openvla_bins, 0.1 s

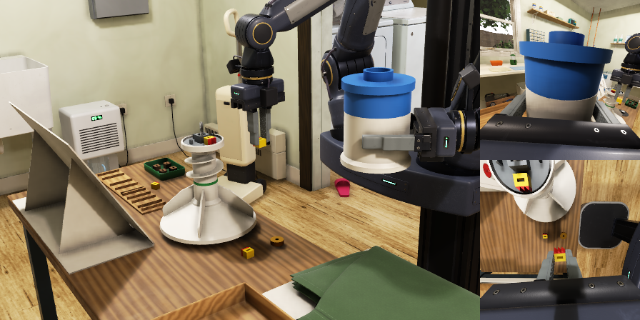R 42 -48 1217, 5 94 33, 77 -25 58, 19. L 201 -45 888, -98 -1 17, 17 -34 93, 98. Base. Camera 1356, -5 -94 -34

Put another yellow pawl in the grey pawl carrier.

113 117 136 128 128 128 0 128 128 128 128 128 128 204 128 128 128
